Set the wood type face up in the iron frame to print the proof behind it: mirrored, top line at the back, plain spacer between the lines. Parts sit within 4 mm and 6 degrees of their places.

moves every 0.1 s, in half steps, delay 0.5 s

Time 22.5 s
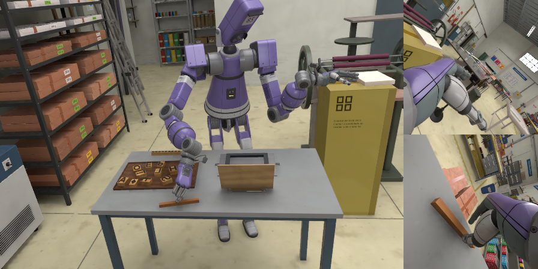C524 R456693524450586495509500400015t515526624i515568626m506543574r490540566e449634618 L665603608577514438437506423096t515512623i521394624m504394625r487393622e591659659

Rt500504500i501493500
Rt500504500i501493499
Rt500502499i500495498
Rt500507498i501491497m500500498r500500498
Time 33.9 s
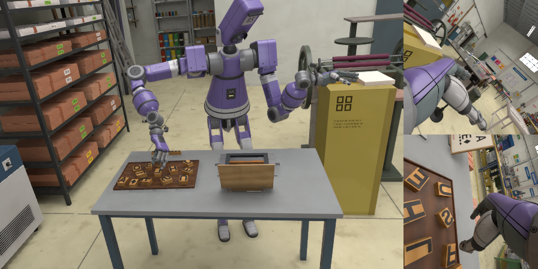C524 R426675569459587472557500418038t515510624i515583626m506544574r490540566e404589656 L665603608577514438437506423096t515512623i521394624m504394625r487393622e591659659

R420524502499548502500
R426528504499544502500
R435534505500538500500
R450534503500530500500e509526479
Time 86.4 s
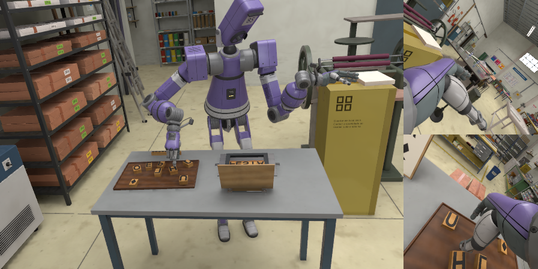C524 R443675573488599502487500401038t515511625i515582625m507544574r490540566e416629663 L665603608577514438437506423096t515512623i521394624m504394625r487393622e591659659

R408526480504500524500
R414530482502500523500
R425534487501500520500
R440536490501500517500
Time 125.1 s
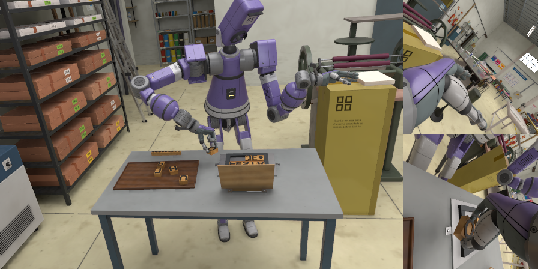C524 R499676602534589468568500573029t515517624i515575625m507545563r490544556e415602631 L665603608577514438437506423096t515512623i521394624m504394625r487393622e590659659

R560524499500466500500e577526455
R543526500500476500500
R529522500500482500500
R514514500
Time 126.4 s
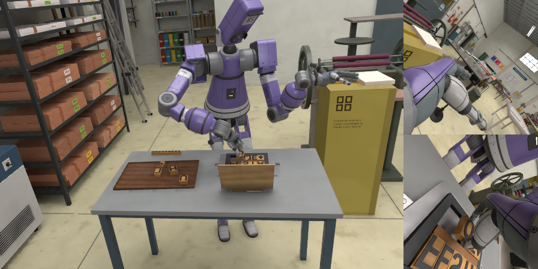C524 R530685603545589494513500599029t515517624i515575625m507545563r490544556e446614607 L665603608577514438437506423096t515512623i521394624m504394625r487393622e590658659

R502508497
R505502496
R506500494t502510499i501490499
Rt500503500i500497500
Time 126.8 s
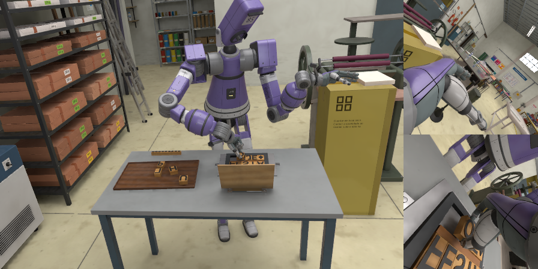C524 R530689603546589494514499599029t515517624i515575625m507545563r490544556e447617607 L665603608577514438437506423096t515512623i521394624m504394625r487393622e590658659

R501502498t500499500i500501500
R500502500t499498500
R499502502t499498500i500501500
Rt500497500i500502500
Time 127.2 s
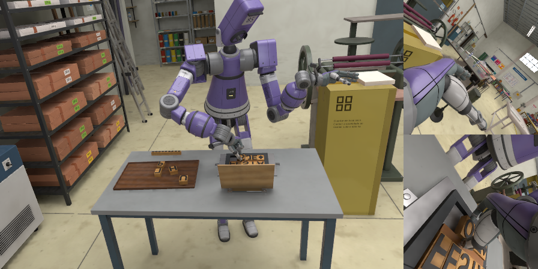C524 R531690602546589494514499599029t515517624i515576625m507545563r490544556e448618607 L665603608577514438437506423096t515512623i521394624m504394625r487393622e590658659

Rt500496500i500503500
Rt500495500
R500500500
R500498500t501495500
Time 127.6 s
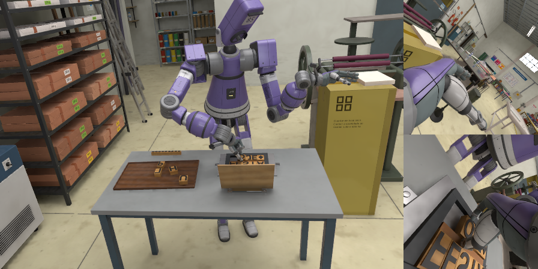C524 R531691602546589494514499599031t515515624i515578626m507545563r490544556e448618607 L665603608577514438437506423096t515512623i521394624m504394625r487393622e590658659

R500486500t501495500
R498470499497500501500t501495500
R495458497497504501500e482472495
R491452496500510500500t500499500m500500502r500499502e474468500
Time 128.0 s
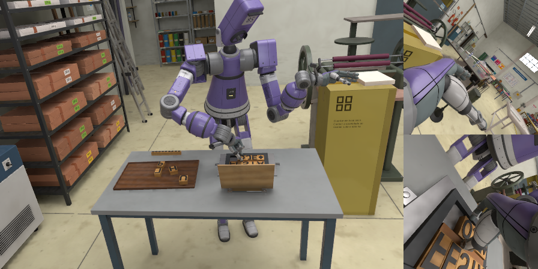C524 R531691602546589494514499599034t514514624i515580626m507545563r490544556e448618607 L665603608577514438437506423096t515512623i521394624m504394625r487393622e590658659

R481456492501520498500t500502500m500499506r500498505
R470464488500528500500t500501500i500502500m500498507r500499505
R461476487500536500500t500501500m500499507r500499505
R453480484500544500500i500502500m500500505r500499505
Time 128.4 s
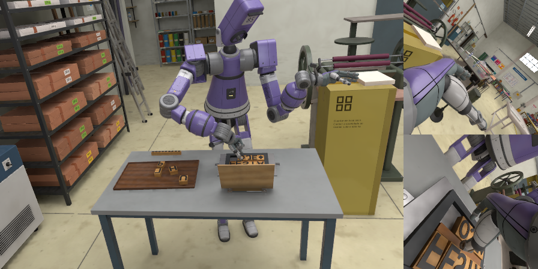C524 R531685602545589492515501599039t515509624i515581626m507545563r490544556e446614607 L665603608577514438437506423096t515512623i521394624m504394625r487393622e590659659

R450488484502548501500m500501504
R449492483500550500500r500499503
R450496484501548498500e446476546
R448496485501548498500
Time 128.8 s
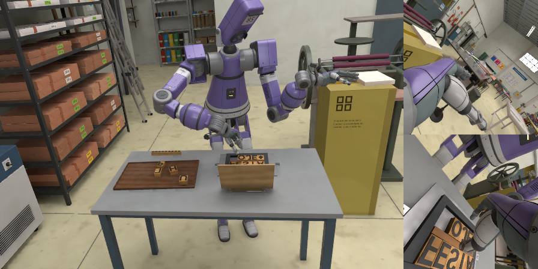C524 R526678600544589485531501595037t515510624i515582626m507543569r490542561e435609611 L665603608577514438437506423096t515512623i521394624m504394625r487393622e590658659

R449498486500548500500
R449500486500550500500
R451500487500550500500
R450500489500550500500
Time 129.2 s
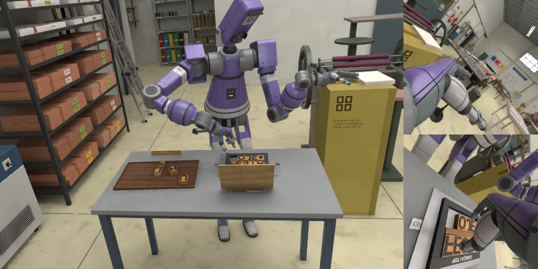C524 R515675596535589471563501578038t515510624i515583626m507544574r490540565e423605621 L665603608577514438437506423096t515512623i521394624m504394625r487393622e590659659

R449500491502550501500
R449502491502548501500
R449502491500548500500
R451500492500550500500
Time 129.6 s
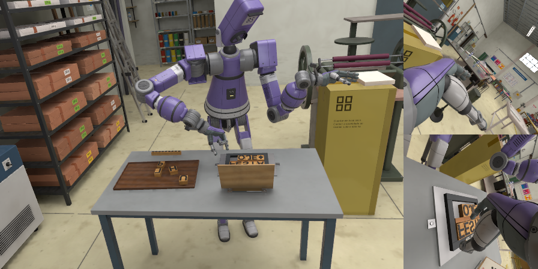C524 R503675592523589460587500550038t515510624i515583626m507544574r490540566e414600632 L665603608577514438437506423096t515512623i521394624m504394625r487393622e590659659

R449498493500552500500
R449500493500550500500
R448500492500550500500
R447500494500550500500
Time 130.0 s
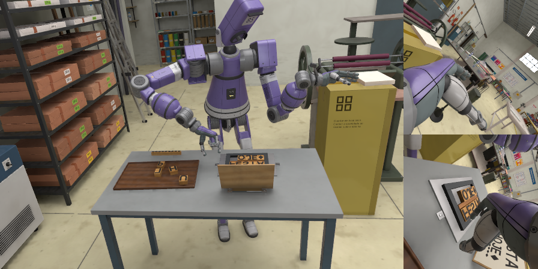C524 R490675590505589455599500511038t515510624i515583626m507544574r490540566e409597641 L665603608577514438437506423096t515512623i521394624m504394625r487393622e590659659

R448498495500550500500
R447498494500550500500
R448502495498550499500
R446506498500550500500
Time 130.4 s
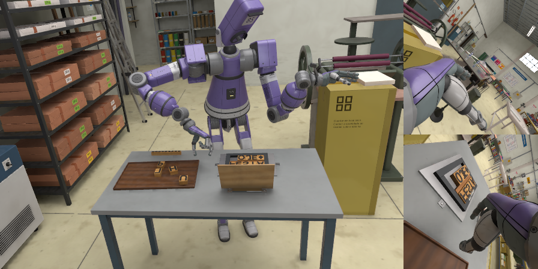C524 R478675588488589457596500473038t515510624i515583626m507544574r490540566e406596649 L665603608577514438437506423096t515512623i521394624m504394625r487393622e590659659

R445510500500550500500
R448516499500550500500
R447522501500550500500
R448526502500548500500
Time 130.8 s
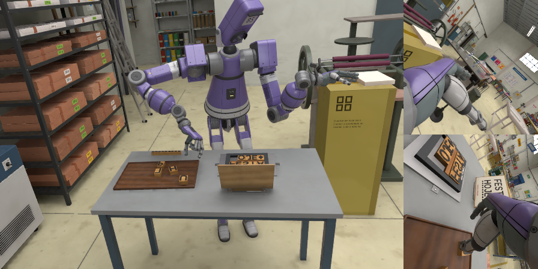C524 R467675588473589464581500441038t515510624i515583626m507544574r490540566e405593653 L665603608577514438437506423096t515512623i521394624m504394625r487393622e590659659

R453530503500542500500
R460534503500536500500
R470534502500526500500
R482530502500516500500
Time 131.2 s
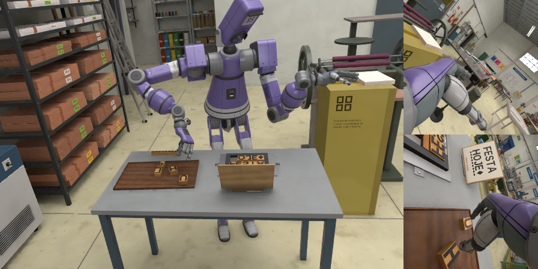C524 R456678588464590475557500418038t515510624i515583626m507544574r490540566e405594653 L665603608577514438437506423096t515512623i521394624m504394625r487393622e590659659

R490516501500508500500
hold
hold
hold
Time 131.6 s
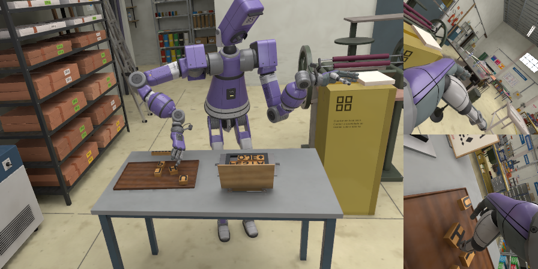C524 R446684589458590486530499405038t515510624i515583626m507544574r490540566e406598651 L665603608577514438437506423096t515512623i521394624m504394625r487393622e590659659

R502510501
R503520499502500501500e505510489
R501524498e506512487
R499520497t500503500i500498500e504508491
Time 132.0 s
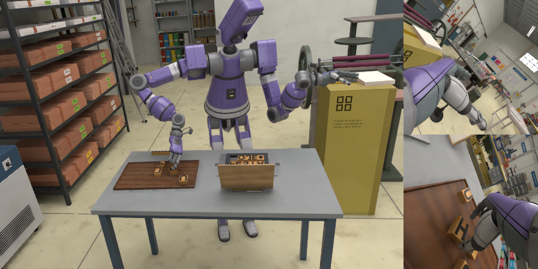C524 R444687589458590488525499403038t515510624i515583626m507544574r490540566e406599651 L665603608577514438437506423096t515512623i521394624m504394625r487393622e590659659

R499514502t500505500i500495500
R500506500
Rt500504500i500495500
Rt500504500i500495500
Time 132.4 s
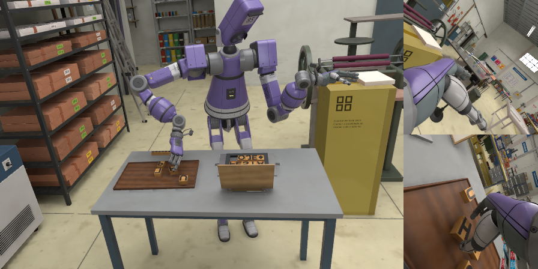C524 R444691589457590489525500403038t515510624i515583626m507544574r490540566e407601649 L665603608577514438437506423096t515512623i521394624m504394625r487393622e590659659

Ri500495500
Rt500502500i500497500
Rt501507499i501493499m500500498r500500498
Rt501513498i501488498m500500497r500500497
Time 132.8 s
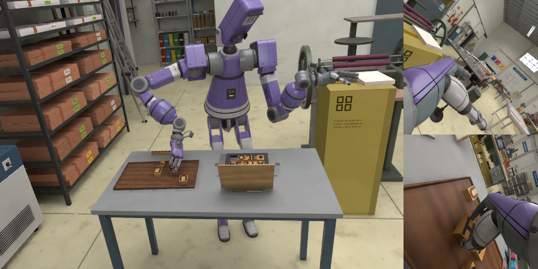C524 R444693589457590489525500403031t515515624i515577626m507544574r490540566e407602648 L665603608577514438437506423096t515512623i521394624m504394625r487393622e590659659

R500498500m500500497
R500484500t501514498i501486497m500500497r500500497
R500466500m500500497r500500497
R503452499500496500500m500500497
R509446497500490500500m500500497r500500497
R520450494500482500500
